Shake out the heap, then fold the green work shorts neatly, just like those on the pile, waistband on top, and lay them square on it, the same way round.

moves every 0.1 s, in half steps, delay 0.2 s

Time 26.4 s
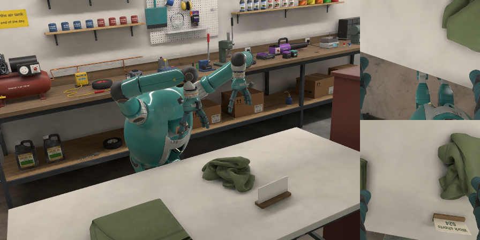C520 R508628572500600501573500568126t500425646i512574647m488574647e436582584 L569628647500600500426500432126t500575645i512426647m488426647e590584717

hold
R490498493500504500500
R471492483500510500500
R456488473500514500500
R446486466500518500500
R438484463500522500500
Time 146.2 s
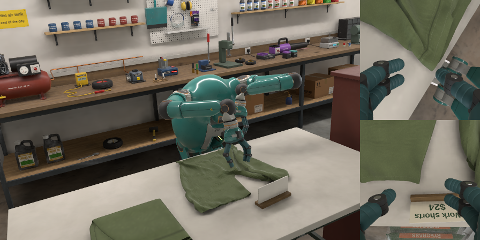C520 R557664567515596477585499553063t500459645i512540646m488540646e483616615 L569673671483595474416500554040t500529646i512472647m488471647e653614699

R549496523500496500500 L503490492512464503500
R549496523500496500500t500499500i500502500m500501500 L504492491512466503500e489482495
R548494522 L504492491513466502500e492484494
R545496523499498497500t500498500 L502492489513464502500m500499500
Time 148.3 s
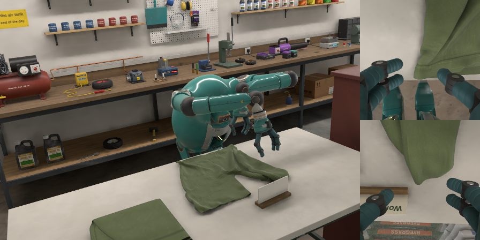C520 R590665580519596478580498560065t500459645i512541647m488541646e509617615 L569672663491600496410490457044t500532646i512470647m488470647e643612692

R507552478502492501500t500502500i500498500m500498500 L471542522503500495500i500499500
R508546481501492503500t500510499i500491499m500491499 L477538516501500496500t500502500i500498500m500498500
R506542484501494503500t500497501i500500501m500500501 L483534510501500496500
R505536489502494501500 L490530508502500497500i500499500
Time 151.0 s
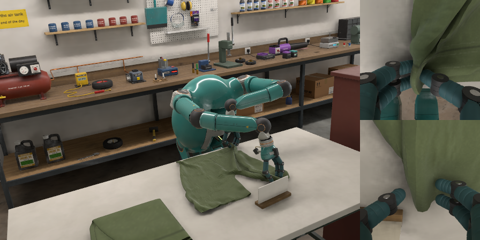C520 R594689571519597482575498566037t500473645i512527646m488528647e517630616 L560692670497600498410496457004t500509640i512487644m488488644e634621684

Rm500501500 Lt500514503m500492501
Lt500510502i500494501m500495501
Lt500508502i500496501m500496501
Rt500502500i500498500m500498500 Lt500500501i500500501m500500501
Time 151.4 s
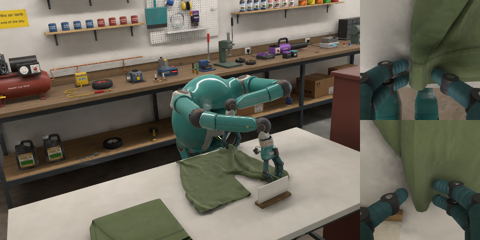C520 R594689571519597482575498566033t500474645i512525646m488525646e517630616 L560692670496600498410496457033t500526645i512476646m488476646e635620684

Rt500506499i500497500m500496500 Lt500492498i500504499m500505499
Rt500502500i500498501m500498500 Lt500480493i500513496m500513496
Rt500507498i500496499m500495499 Lt500471487i500522492m500522492
Rt500498500i500500501m500501500 Lt500479492i500517495m500517495
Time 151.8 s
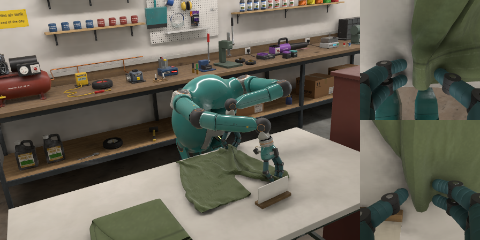C520 R594689571519597482575498566028t500478645i512523646m488523646e517630616 L560692670496600498410496457024t500521644i512479645m488480645e635621684

Rm500501500 Lt500493499i500507499m500507499
Rt500501500i500499500m500499500 Lt500498501i500503500m500503500
Rt500510497i500492497m500493498 Lt500504503i500499501m500498501
Rt500518494i500487495m500487496 Lt500511505i500493503m500493503
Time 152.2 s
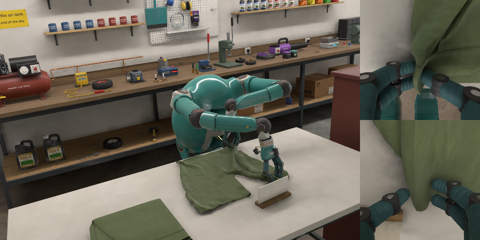C520 R594689571519597482575498566028t500477645i512523647m488522646e517630616 L560692670497600498410496457002t500508640i512488644m488489644e634621684

Rt500498502i500500501m500500501 Lt500513505i500492503m500491503
Rt500499501i500499501m500499501 Lt500512504i500493502
Rt500503500i500496500m500496500 Lt500510503i500495501
Rt500506498i500495499m500495499 Lt500508502m500497501
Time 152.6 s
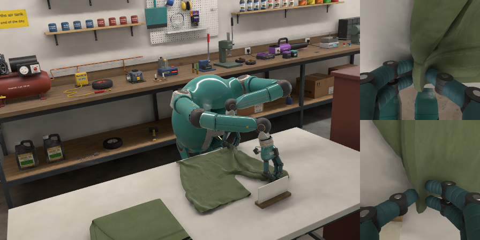C520 R594689571519597482575498566015t500484644i512517646m488517646e517630616 L560692670497600498410496457019t500518645i512482646m488482646e634620684

Rt500503500i500497500m500498500 Li500499500
Rt500499501i500500501 Lt500497499i500503499m500503499
Rt500495502i500503501m500503501 Lt500487496i500509497m500509497
Rt500493502i500504501m500505501 Lt500478491i500516494m500516494
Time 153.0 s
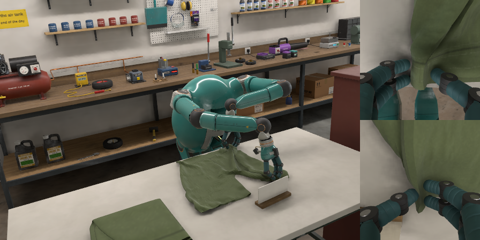C520 R594689571519597482575498566007t500489643i512513645m488513645e517630616 L560692670496600498410496457025t500522645i512480646m488480647e635620684

Rt500493502i500505501m500505501 Lt500477489i500517493m500517493
Lt500487495i500511497m500511497
Lt500495499i500505499m500505499
Rt500503499i500498500m500498500 Lt500493498i500506498m500506498
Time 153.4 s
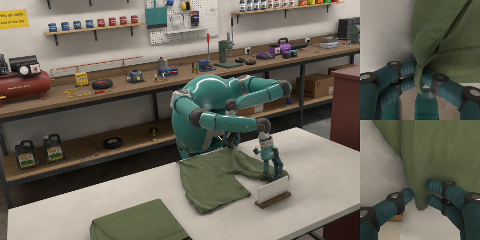C520 R594689571519597482575498566019t500481645i512517646m488518646e517630616 L560692670497600498410496457001t500508641i512489644m488490644e634621684

Rt500512496i500491498m500492498 Lt500494498i500506498m500506498
Rt500519492i500485495m500486495 Lt500497499i500504499m500504499
Rt500519491i500485494m500485494 Lt500499500i500502500m500502500
Rt500516492i500486494m500486494 Lt500493498i500507498m500507498
Rt500510496i500490496m500491497 Lt500487494i500512495m500512495
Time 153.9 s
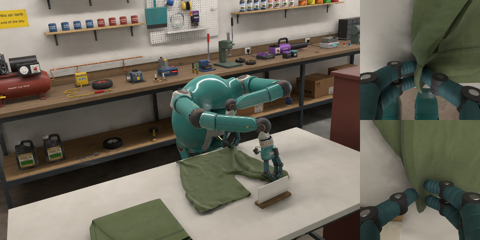C520 R594689571519597482575498566000t500494641i512508644m488509643e517630616 L560692670497600498410496457002t500509642i512489644m488489645e634621684

Rt500516491i500485493m500486494 Lt500480489i500518492m500518492
Rt500518490i500483492m500484493 Lt500478487i500519491m500519491
Rt500519488i500482491m500483492 Lt500478487i500520491m500519491
hold
Ri500481491 Lt500478487
Lm500520491
Rt500519488
Rm500483492
Li500520490
Rt500520488 Lm500520490
hold
R502486501498500499500 L500500500
R503460502494502494500e483474496 L498496499
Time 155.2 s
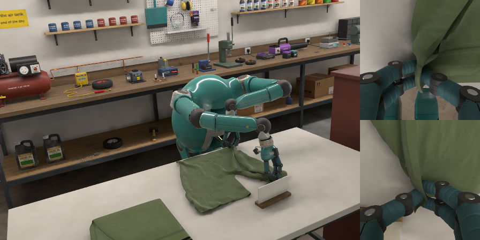C520 R594689571519597482575498566000t500496641i512507644m488507644e517630616 L560692670497600498410496457001t500508642i512490645m488491645e634621684

R504442505491504492500m500482491 L498490496499500502500
R504438508491504492500i500481490 L498486496
R507442507494504491500 L497484498498500503500
R508442506494504491500 L497482498498500503500
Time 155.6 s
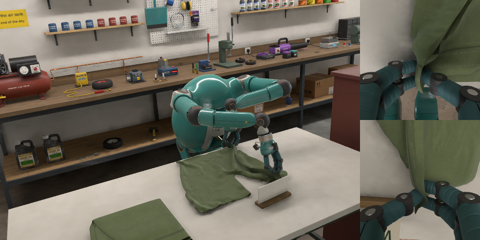C520 R594680572522595477576498565000t500496641i512507645m488507644e513624615 L560691669496600498410496457001t500508642i512490645m488491645e635620684

R509444508493504493500 L497482498498500503500
R508444510493506493500 L498482496t500477486
R508446510492504490500 L498480496499500504500
R511448509492504490500 L498480496499500504500
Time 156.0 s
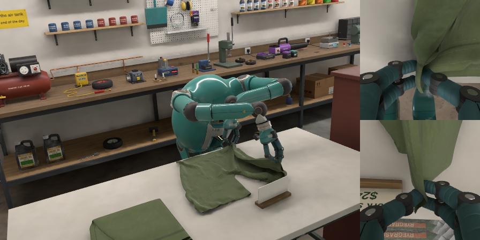C520 R596667573527592471578496563000t500496641i512507645m488507644e510619615 L559687669494600496410493457001t500508642i512490645m488491645e635618685

R511448509491504492500e493472503 L497480498498500503500
R512448511493504493500e497468505 L495480497498500503500
R512450511493504493500e499476504 L497480498
R514450512491502492500 L498480496498500503500
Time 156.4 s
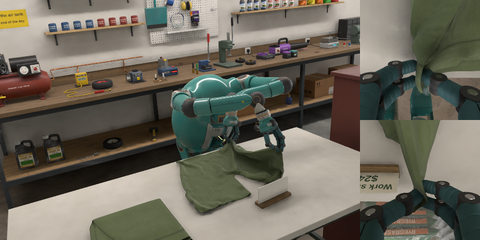C520 R599656575532588465579495560000t500496641i512507645m488506644e509614616 L558682668491599495410490457001t500508642i512490645m488491645e636616686

R515452513491502492500 L498482496
R517452511491504492500 L497486498501500503500
R517454511491504492500 L497486498501500503500
R518456512491504492500 L497488498498500503500
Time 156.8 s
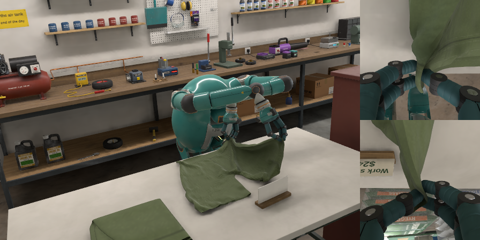C520 R602645578537583458581494559000t500496641i512507645m488506644e509610617 L558678667489599494411488457001t500508642i512490645m488491645e637614687

R515466510493502493500 L498492499
R508484506 L500496500
R502496501
hold
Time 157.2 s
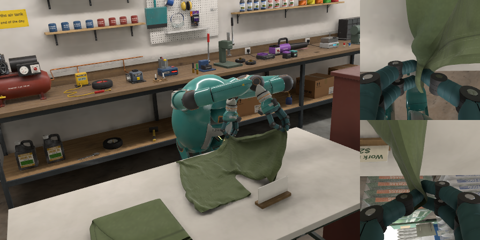C520 R605637580540579453581493557000t500496641i512507645m488506644e510607618 L557676667487599494411486457001t500508642i512490645m488491645e637614687

hold
hold
hold
hold
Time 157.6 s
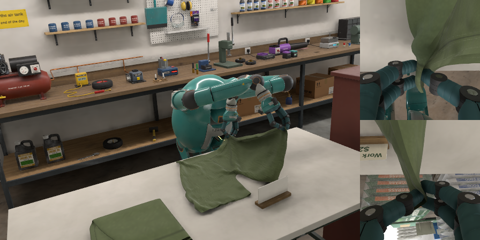C520 R605637580540579453581493558000t500496641i512507645m488506644e510607618 L557676667487599494411486457001t500508642i512490645m488491645e637614687

hold
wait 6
B500497500
B499493500
B499488500
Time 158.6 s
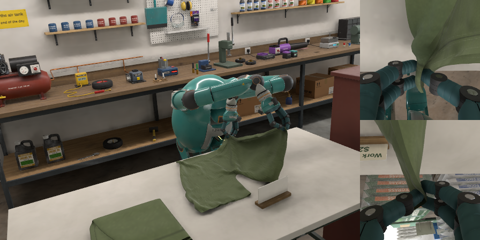C520 R605637580540579453581493558000t500496641i512507645m488506644e510607617 L557676667487599494411486457001t500508642i512490645m488491645e637614687

B499484500
B498481500
B498477500
B498474500
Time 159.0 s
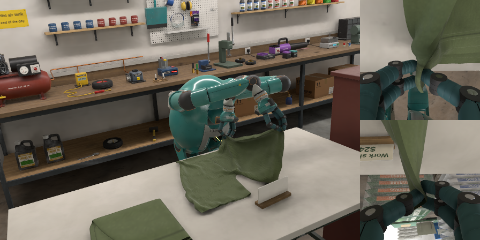C520 R599637577540579453581493558000t500496641i512507645m488506644e504607615 L551676664487599494411486457001t500508642i512490645m488491645e631614684

B497471500
Lm500519490 B497469500
B497467500
B497465500
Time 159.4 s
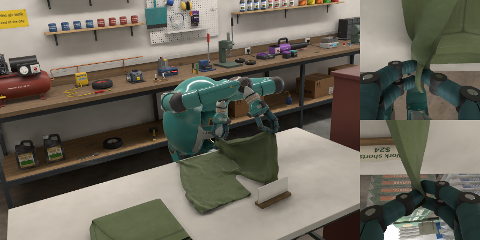C520 R588637571540579453581493558000t500496641i512507645m488506644e492607609 L540676658487599494411486457001t500508642i512490645m488491645e620614679

B497463500
B497463500
B496463501
B496463501
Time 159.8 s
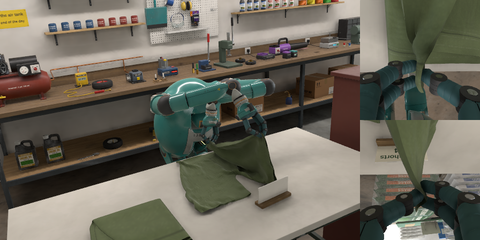C520 R573637564540579453581493558000t500496641i512507645m488506644e478607602 L525676651487599494411486457000t500508642i512490645m488491645e605614671

B497463500
B497464500
B497466500
B497468500
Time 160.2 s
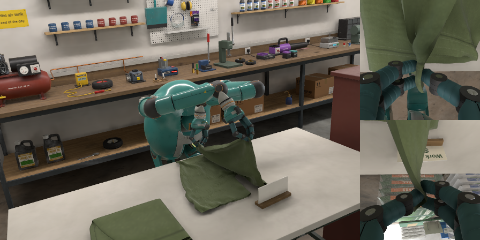C520 R559637557540579453581493558000t500496641i512507645m488506644e463607595 L511676644487599494411486457000t500508642i512490645m488491645e591614665

B497470500
B497473500
B498476500
B498480500
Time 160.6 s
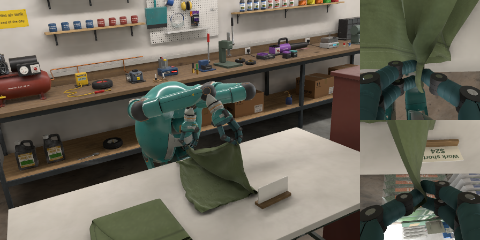C520 R547637551540579453581493558000t500496641i512507645m488506644e451607589 L499676638487599494411486457000t500508642i512490645m488491645e579614659

B499484500
B499487500
B499491500
B499496500
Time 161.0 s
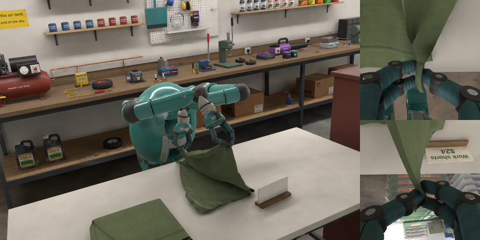C520 R540637548540579453581493558000t500496641i512507645m488506644e445607586 L492676635487599494411486457000t500508642i512490645m488491645e572614655

hold
hold
hold
hold
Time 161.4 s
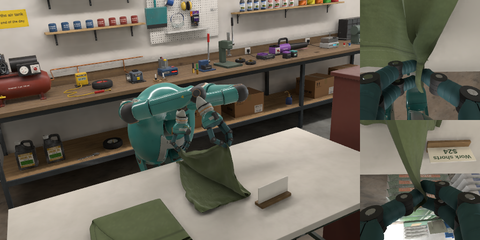C520 R539637548540579453581493558000t500496641i512507645m488506644e444607585 L491676635487599494411486457000t500508642i512490645m488491645e571614655

hold
hold
hold
hold
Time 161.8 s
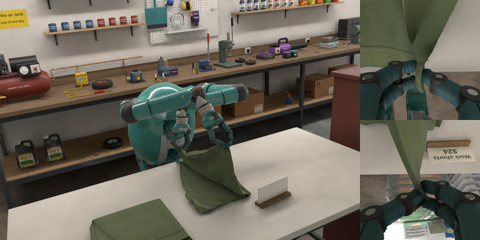C520 R539637548540579453581493558000t500496641i512507645m488506644e444607585 L491676635487599494411486457000t500508642i512490645m488491645e571614655

hold
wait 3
R499520497503502502500 L514496507
R499540497508504506500 L529494514501500498500
R501548496511504505500 L535496516
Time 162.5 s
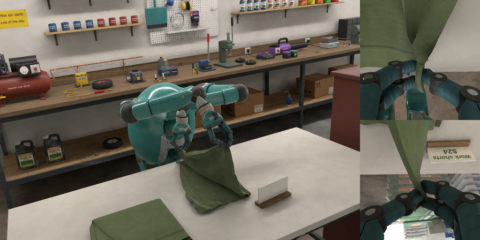C520 R539637548540579453581493558000t500496641i512507645m488506644e444608585 L491676635487599494411486457000t500508642i512490645m488491645e572614656

R497546493511504505500 L532496514501500498500
R493546493511504505500 L524498511502500497500
R493546493510504507500 L518498509
R492546490510504507500 L514500507501500498500
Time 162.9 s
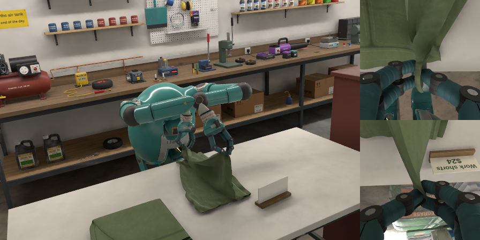C520 R538647547535584459584492554000t500496641i512507645m488506644e446612585 L498675638489599494411487457000t500508642i512490645m488491645e577613660

R491546489511504505500 L509500504501500498500
R483548486512504503500 L504504501502500497500
R475546483512504501500 L498508499503500495500
R465546477512504501500e476518493 L496514499502502494500
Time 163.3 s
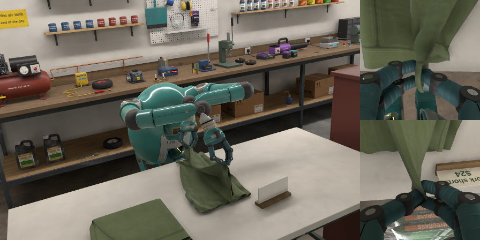C520 R536658545531588465585491551000t500496641i512507645m488506644e447617584 L501675639490599495411489457000t500508642i512490645m488491645e579613661

R457546474513504499500e472516491 L497520498
R455546474513504499500 L495524497502500497500
R453550473513504499500 L493524496503498495500
R452550470514504497500 L490522493503500492500
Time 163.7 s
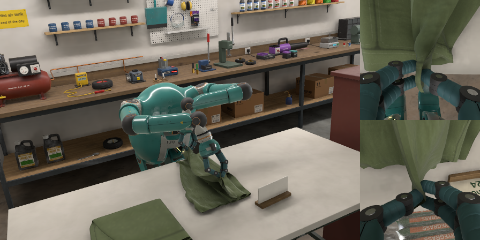C520 R528668540530591472587486547000t500496641i512507645m488506644e441622582 L501679639494600497410493457000t500508642i512490645m488491645e576615658

R451552469515506496500 L486524493503500492500
R454550472515506496500 L482524491504500491500
R460546473513506494500 L482522491505500489500
R470538480509504494500 L482516491503500492500
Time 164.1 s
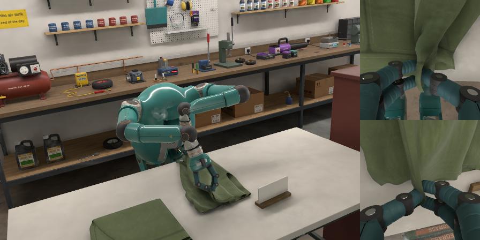C520 R518679534531593481588479542000t500496641i512507645m488506644e434628581 L498684637499600500410499457000t500508642i512490645m488491645e569617654

R477530487505504496500 L486514493502500494500
R482522491505502496500 L487514494502500494500
R485520490505502496500 L487512494503500495500
R488516492504502498500 L487510494503500495500
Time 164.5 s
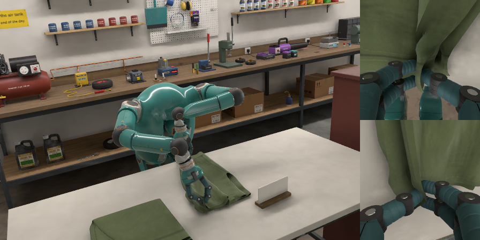C520 R512687530534593486589473538000t500496641i512507645m488506644e431633581 L495688636506600502410506457000t500508642i512490645m488491645e563618650

R493510496504502498500 L489508495503500495500
hold
L498500499
hold
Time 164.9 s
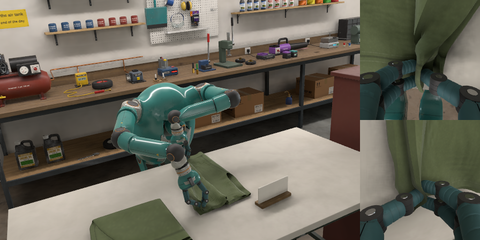C520 R509690529536593489589470535000t500496641i512507645m488506644e430634581 L492690634509599505410510457000t500508642i512489645m488491645e558619648

hold
R498500499 L497502498t500478487
R497500498t500513493i500487494m500489495 L495504497t500485492i500514494m500513494
R495500497t500498501i500500499m500501500 L493504496t500499500i500502499m500501499
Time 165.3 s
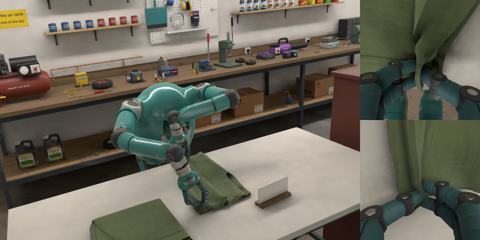C520 R509690529536593489589470536000t500496641i512507645m488506644e430634581 L492689634509599505410510457000t500508642i512490645m488491645e558619648

R495500497t500488504i500507502m500509502 L492504497t500510503i500494501m500492501
R497500498t500482504i500513502m500514502 L494504498t500515503i500489501m500488501
R497500498t500486504i500509502m500510502 L495502497t500513503i500492501m500491501
R497500498t500489501i500510501m500510501 L495502497t500510501i500490501m500491501
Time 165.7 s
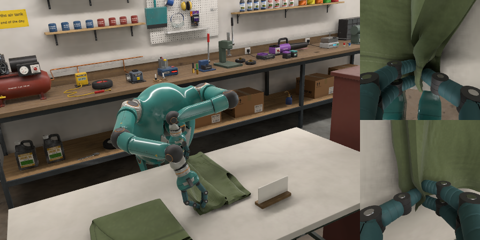C520 R508690528536593489589470535009t500487644i512513646m488513646e429634581 L490690634509599505410510457013t500515644i512485646m488485646e557619647

R496500499t500496500i500504500m500504500 L495500497i500495501m500495501
R496500499t500495500i500506500m500506500 L493500496t500506500i500494500m500495500
R497498498t500497500 L492496497i500496500m500496500
R494486498t500495500i500505500m500505500 L492480494
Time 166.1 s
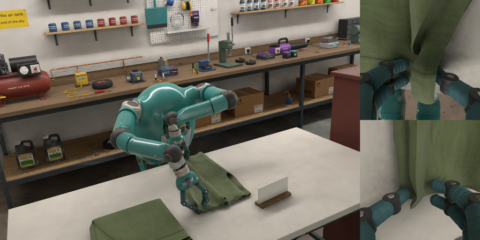C520 R507690528536593489589470536027t500477645i512522647m488522646e429634581 L489690633509599505410510457031t500525645i512477647m488477647e555619647

R493472500 L492462490t500502500i500497500m500497500
R493466503t500496500i500504500m500504500e491478499 L494454491
R495468504t500496500i500504500m500504500e493478500 L497456493t500502500i500497500m500497500e495468504
R495470504i500504500e493482500 L500462493t500502500
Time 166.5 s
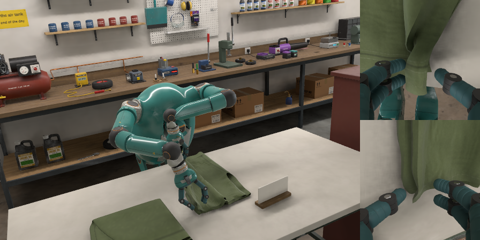C520 R506685528536593489589470535037t500472646i512526647m488527647e427632581 L488683631509599505410510457038t500528645i512473647m488473647e554616647

R495472504t500497500i500504500m500504500 L503466492t500503500i500497500m500497500
R494476506t500497500 L512468489499500502500t500502500i500498500
R497478505t500497500i500503500m500503500 L524470485496498502500t500502500i500498500m500498500
R498482506502498504500 L539472481495498504500m500498500
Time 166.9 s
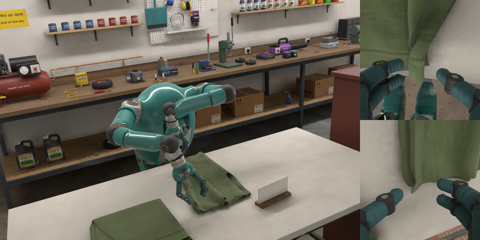C520 R505679529536593489589470536045t500468646i512531647m488531647e425628581 L489675629509600504410510457043t500531645i512470647m488470647e555611648

R500484507501496506500t500498500m500502500 L554474474495498504500t500502500i500498500m500498500
R501484510500496507500 L567476468497498505500t500502500i500498500m500498500
R504486512501496510500i500501500 L576476462497500505500t500503500i500497500m500497500
R507486514501496510500t500499500m500501500 L583478459495500504500m500498500
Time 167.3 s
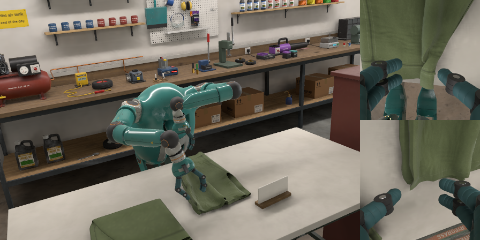C520 R505676530533594490589472537049t500466646i512533647m488533647e426627581 L498670625506600501411506455046t500532645i512469647m488469647e562609651

R508486517500496507500t500498500i500502500m500502500 L589480456495498504500t500503500i500497500m500497500
R509486518500496507500 L589484456495498504500t500502500i500498500m500498500
R513488521501496510500i500502500 L588486455495498504500t500502500i500498500m500498500
R516488523501494510500 L582490456495498504500i500498500m500498500
